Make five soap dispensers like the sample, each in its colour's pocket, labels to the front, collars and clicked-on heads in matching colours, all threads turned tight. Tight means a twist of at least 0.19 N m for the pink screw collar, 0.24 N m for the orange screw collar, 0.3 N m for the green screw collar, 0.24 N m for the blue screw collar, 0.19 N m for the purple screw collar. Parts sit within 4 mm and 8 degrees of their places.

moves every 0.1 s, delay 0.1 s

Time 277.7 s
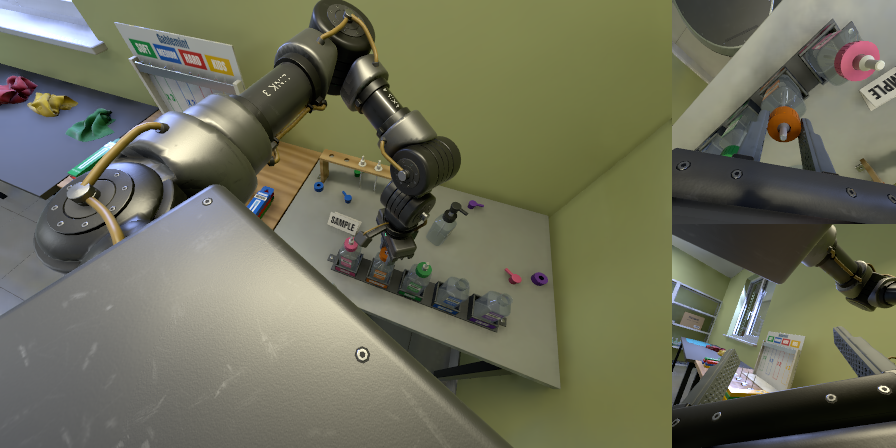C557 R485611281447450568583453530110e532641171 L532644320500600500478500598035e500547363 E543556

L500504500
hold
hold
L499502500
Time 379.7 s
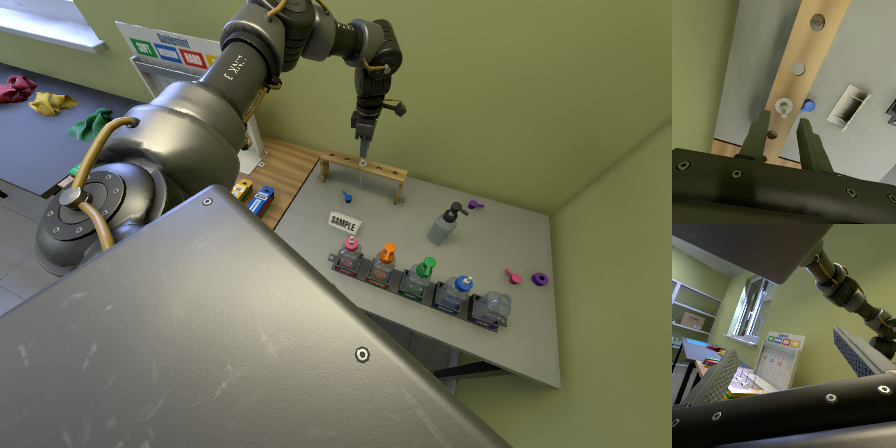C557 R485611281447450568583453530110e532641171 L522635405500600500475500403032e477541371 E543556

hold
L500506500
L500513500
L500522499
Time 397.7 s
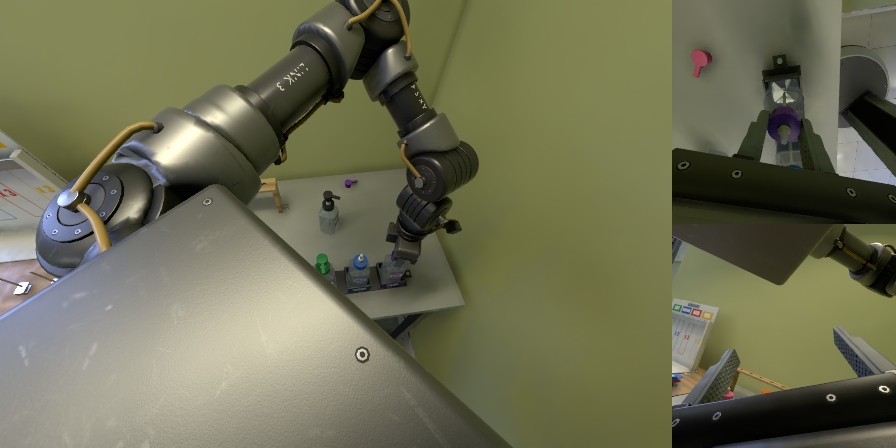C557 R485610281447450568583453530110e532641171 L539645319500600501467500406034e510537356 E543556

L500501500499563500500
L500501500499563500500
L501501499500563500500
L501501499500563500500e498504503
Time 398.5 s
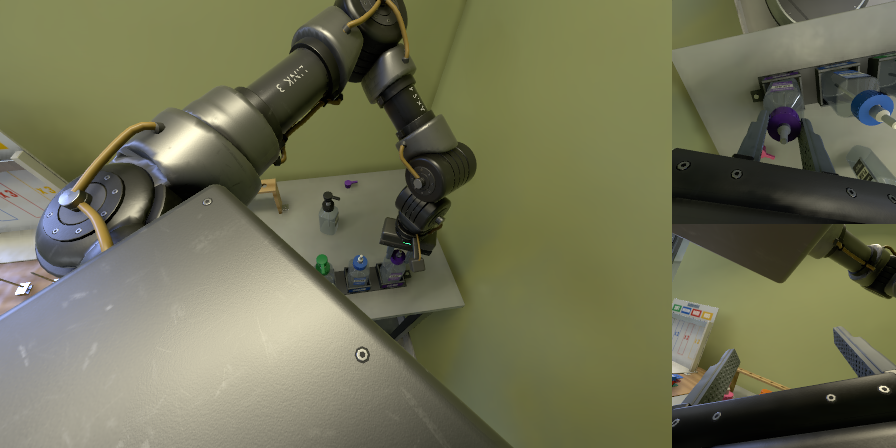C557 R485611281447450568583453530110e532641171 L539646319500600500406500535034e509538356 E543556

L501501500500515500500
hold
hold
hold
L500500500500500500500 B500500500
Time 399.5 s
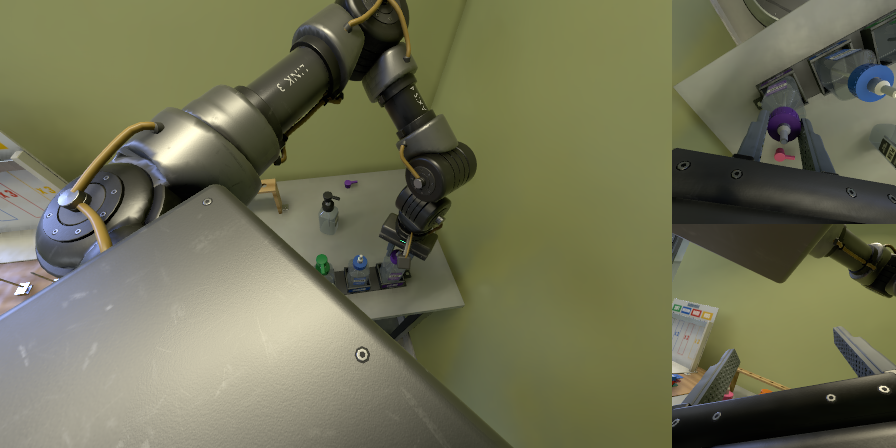C557 R485611281447450568583453530110e532641171 L539646319500600500416500554034e510538356 E543556

hold
hold
L500500500500493500500
L500500500500475500500
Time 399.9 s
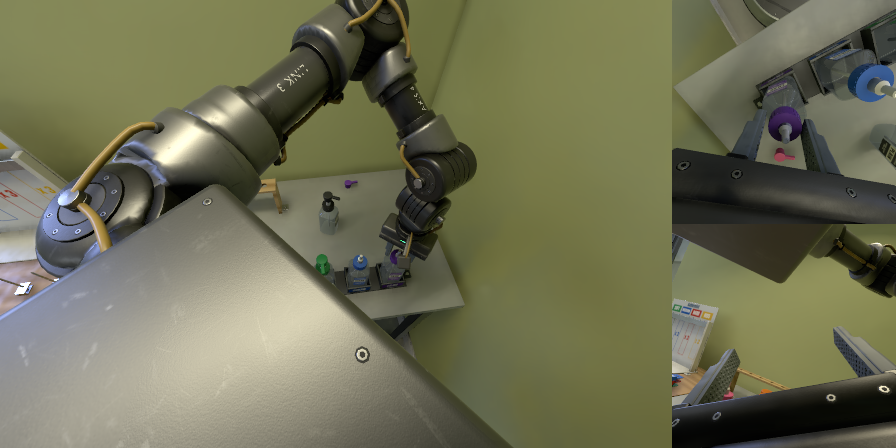C557 R485611281447450568583453530110e532641171 L539646319500600500416500554041e510538356 E543556

L500501500500457500500
L500501500500444500500
L500501499500439500500e498507502
L500500499501436500500
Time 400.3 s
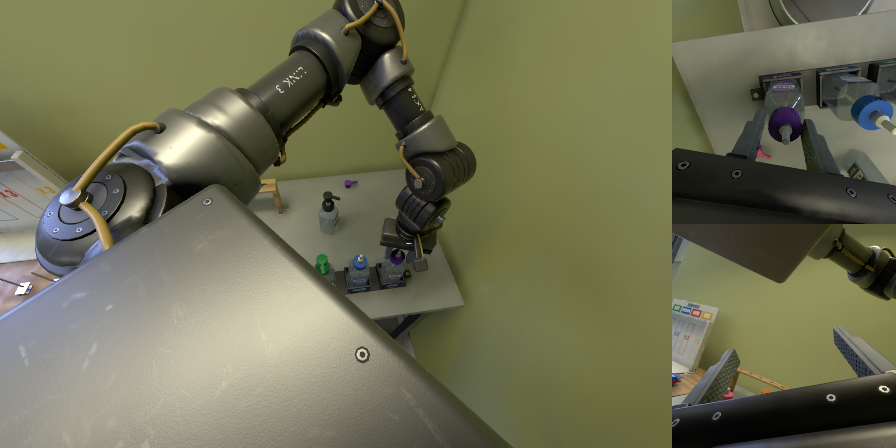C557 R485611281447450568583453530110e532641171 L539647319500600500401500512041e509540357 E543556

L500499499501436500500
L500499500500436500500
L500500500500436499500e496508503
L500501501500435500500
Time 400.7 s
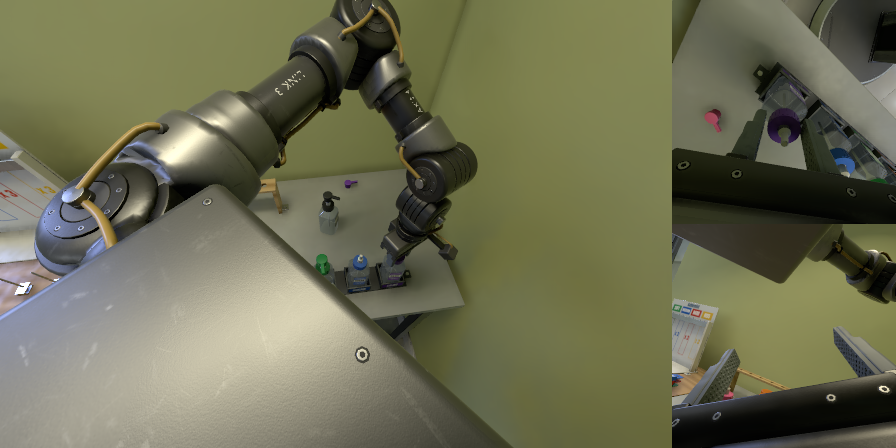C557 R485611281447450568583453530110e532641171 L539646319500600500424500435041e508543358 E543556

L500500500500435500500
L500500500500436500500e498507501
L500500499501436500500
L500500500500436500500
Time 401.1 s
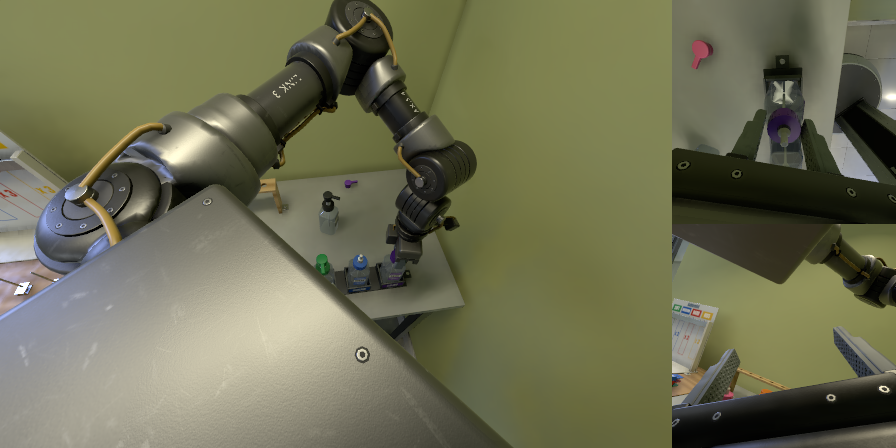C557 R485611281447450568583453530110e532641171 L539646319500600500498500400041e506545359 E543556

L500499500500435500500e498507501
L500500500500436500500
L500500500500435500500
L500501499500435500500e498506502
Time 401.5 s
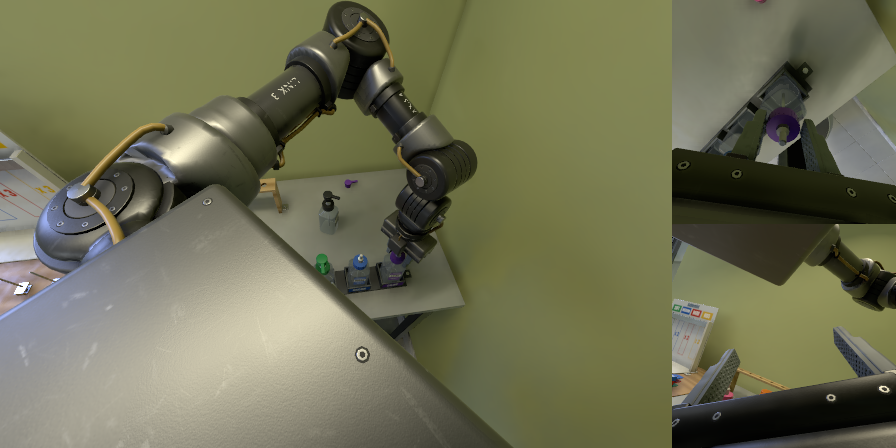C557 R485610281447450568583453530110e532641171 L539646319500600500572500431041e505547360 E543556

L500500500500436500500
L500500500500436500500
L500501500500436500500
L500500500500435500500e499505501
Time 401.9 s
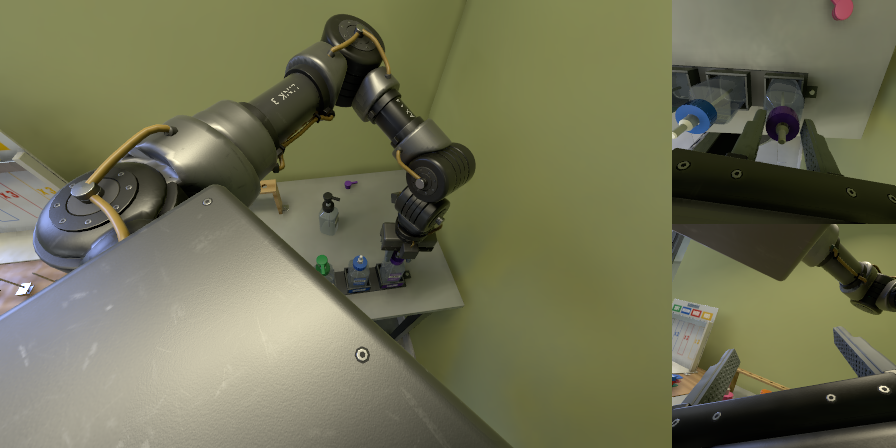C557 R485612281447450568583453529110e532641171 L539647319500600500600500507041e504551361 E543556

L500500500500436500500
L500500500500436501500e503494499
L500499500500436501500e503493499
L500499500500435500500
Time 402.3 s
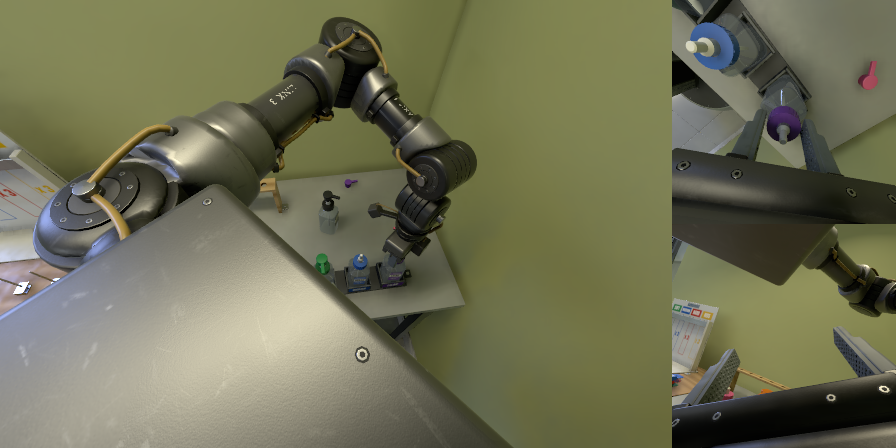C557 R485610281447450568583453530110e531641171 L539646319500600500562500579041e504551361 E543556

L500500499500440500500
L500500500500450500500
L500500500500466500489e500500500
L500500500500482500500
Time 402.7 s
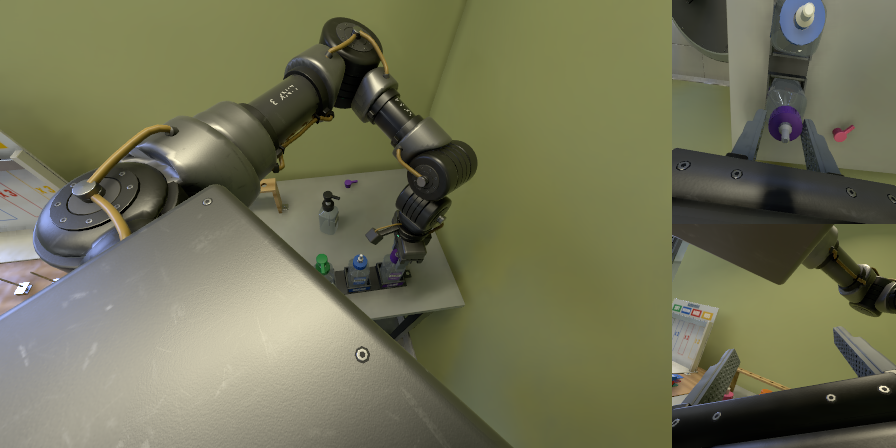C557 R485611281447450568583453530110e532641171 L539646319500600500489500599041e504552361 E543556

hold
hold
L500500500500507500500
L500500500500524500500
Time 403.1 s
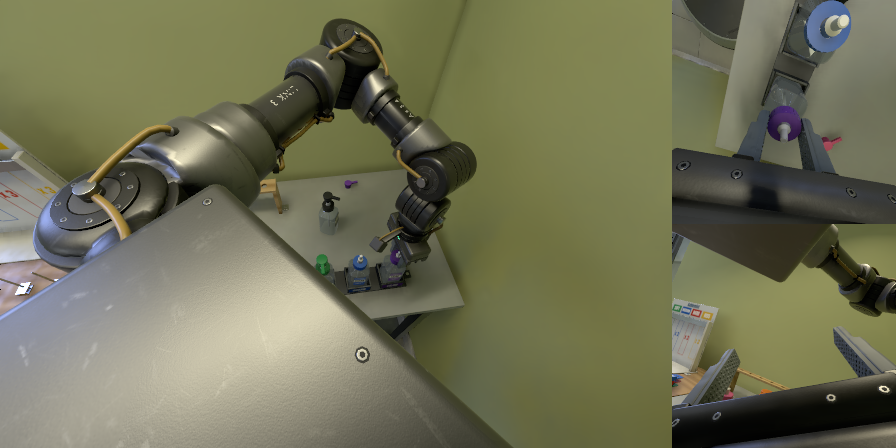C557 R485611281447450568583453529110e532641171 L539647319500600500473500596034e504552361 E543556

L500501500500542500500
L500501500500554500500
L500501500500559500500
L500500500500563500500e503492499
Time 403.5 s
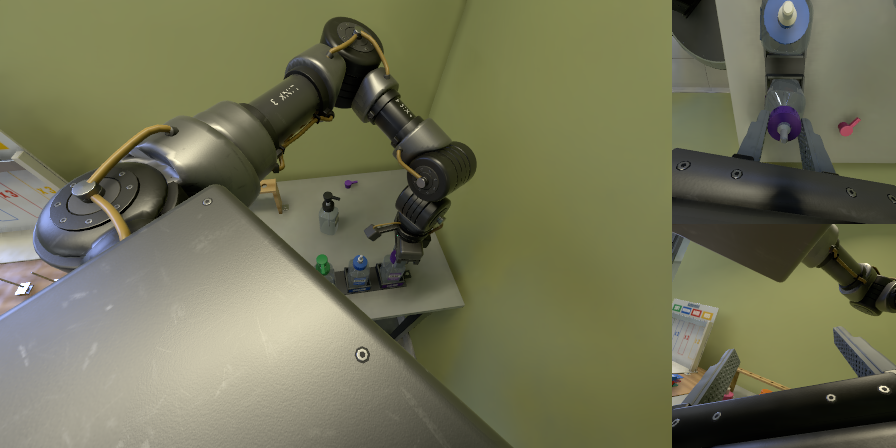C557 R485611281447450568583453529110e532641171 L539647319500600500517500599034e504552361 E543556

L500500500500563500500
L500500500500563500500
L501500500500563499500e503492498
L501500500500563499500
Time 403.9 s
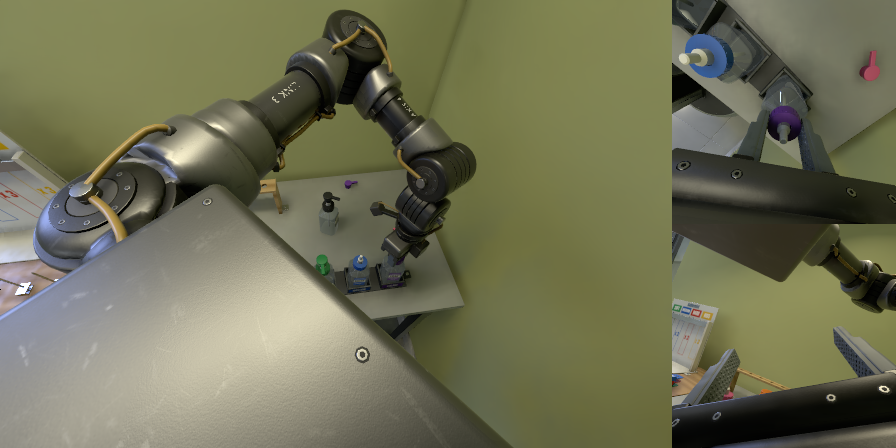C557 R485611281447450568583453529110e532641171 L539647319499600500583501555034e505549360 E543556

L501500500500563499500
L501500500500564499500
L501500500500563499500e503494497
L502500500500564499500
